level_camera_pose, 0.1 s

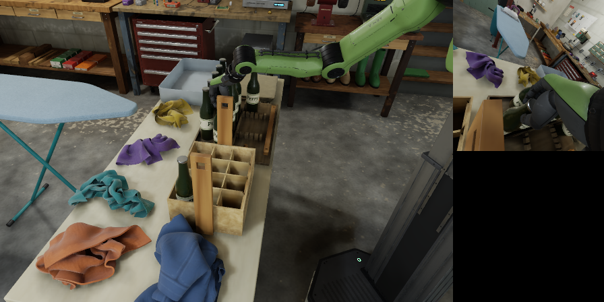R -18 554 986, 3 100 2, -68 0 73, 21, tips 15 28 124, 24 64 126, 6 64 125, -10 41 58. Base. Camera 773, 0 61 79, 100 -1 0
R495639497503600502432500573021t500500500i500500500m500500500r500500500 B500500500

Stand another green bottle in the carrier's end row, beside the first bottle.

R495633496502600503433500575006t504529488i497483494m500487494r500501499
